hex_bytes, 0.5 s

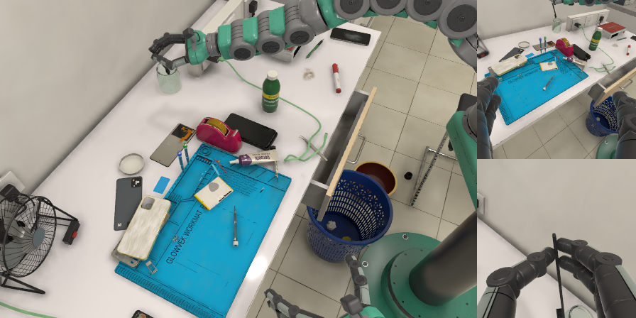R -230 677 835, -98 21 4, -5 -43 90, 0, tips 0 -9 146, 12 7 147, -12 9 147. L 118 620 193, -36 47 81, 90 -3 43, 126, tips 0 75 145, 12 -74 147, -12 -74 147. Camera 1681, -1 82 58, 100 1 0

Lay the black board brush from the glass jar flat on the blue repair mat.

9DD1D8604AB266D4CAFFF8008008008008008008008008007FE7FF7FD8038007FF000800800800800800800800800800
